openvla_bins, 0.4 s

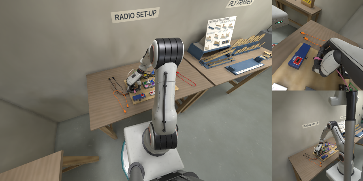R -14 13 858, 9 74 67, -94 28 -19, 2, tips 28 50 154, 26 82 155, 9 64 89, -15 61 80, -31 60 72. Base. Camera 715, 0 -58 -81

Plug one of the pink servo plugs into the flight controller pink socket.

128 128 128 128 128 128 0 130 146 119 130 116 121 128 127 135 128 126 134 129 126 133 128 128 128
